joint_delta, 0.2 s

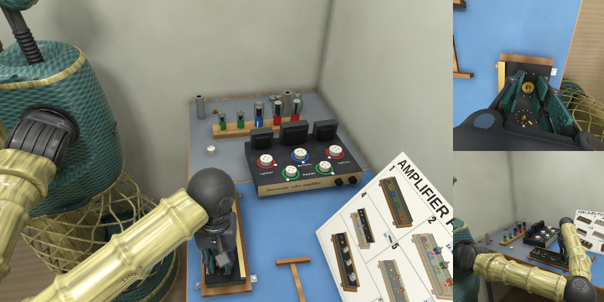R joints 147 92 44 123 -85 -100 -46, 517 -522 65, 0 0 -100, -98 20 0, 27. Torso joints 511. Base. Camera 526 -875 685, 5 76 -64, 99 -11 -5

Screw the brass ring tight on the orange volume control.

R500501500500500500247500 B500500500
